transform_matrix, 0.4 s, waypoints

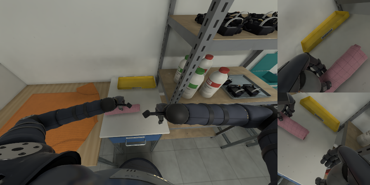R 384 -46 143, -10 -3 -99, 97 23 -10, 36, tips 15 21 124, 21 72 125, 4 72 125, -13 73 121, -27 75 109. L 459 207 60, 4 -4 -100, -99 -11 -3, 18, tips 17 -30 124, 21 -64 126, 4 -62 125, -12 -59 122, -28 -58 109. Base. Camera 127 16 633, 65 13 -75, 20 -98 0
right matrix: -0.232 0.968 -0.099 0.384 0.973 0.230 -0.026 -0.046 -0.002 -0.103 -0.995 0.143; gripper: 0.036; thumb: 0.015 0.021 0.124; index: 0.021 0.072 0.125; middle: 0.004 0.072 0.125; ring: -0.013 0.073 0.121; little: -0.027 0.075 0.109
left matrix: 0.109 -0.993 0.037 0.459 -0.993 -0.111 -0.041 0.207 0.044 -0.033 -0.998 0.060; gripper: 0.018; thumb: 0.017 -0.030 0.124; index: 0.021 -0.064 0.126; middle: 0.004 -0.062 0.125; ring: -0.012 -0.059 0.122; little: -0.028 -0.058 0.109
base: 0.000 0.000 0.000

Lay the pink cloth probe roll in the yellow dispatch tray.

right matrix: -0.231 0.968 -0.099 0.384 0.973 0.230 -0.026 -0.047 -0.002 -0.103 -0.995 0.143; thumb: 0.015 0.021 0.125; index: 0.021 0.071 0.126; little: -0.027 0.074 0.109
left matrix: 0.109 -0.993 0.039 0.460 -0.993 -0.111 -0.041 0.207 0.045 -0.034 -0.998 0.064; gripper: 0.003; thumb: 0.020 -0.067 0.108; index: 0.020 -0.041 0.118; middle: 0.005 -0.052 0.121; ring: -0.012 -0.054 0.120; little: -0.027 -0.057 0.109
